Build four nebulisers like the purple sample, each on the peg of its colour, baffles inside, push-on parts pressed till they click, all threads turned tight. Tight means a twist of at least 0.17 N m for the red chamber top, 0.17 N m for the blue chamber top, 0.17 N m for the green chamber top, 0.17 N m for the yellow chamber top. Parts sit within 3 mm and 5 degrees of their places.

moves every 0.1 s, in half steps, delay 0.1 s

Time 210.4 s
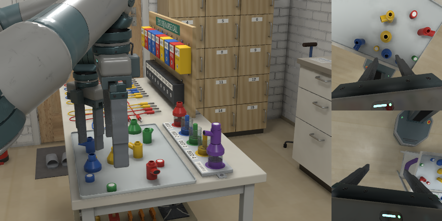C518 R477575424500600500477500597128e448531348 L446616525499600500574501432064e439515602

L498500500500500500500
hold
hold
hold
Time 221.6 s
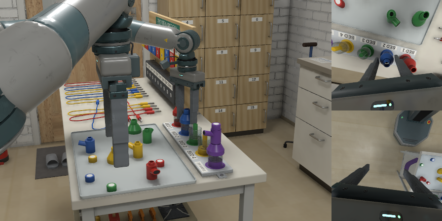C518 R477575424500600500477500597128e448531348 L517621589500600500432500573059e436542614

L498498500500376500500
L498498500500376500500
L496498500500376500500
L498498500500378500500
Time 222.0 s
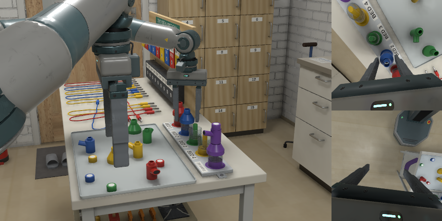C518 R477575424500600500477500597128e448531348 L517621589500600500400500506059e436541614

L498498500500378498500
L498498500500378498500
L496498500500376500500e503490494
L496498500500376500500
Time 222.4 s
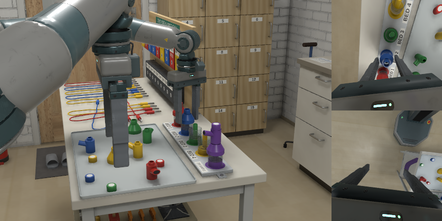C518 R477575424500600500477500597128e448531348 L517621589500600500423500436059e436540614

L498498500500376500500
L498498500500378500500
L498498502500378500500
L498498502500378500500
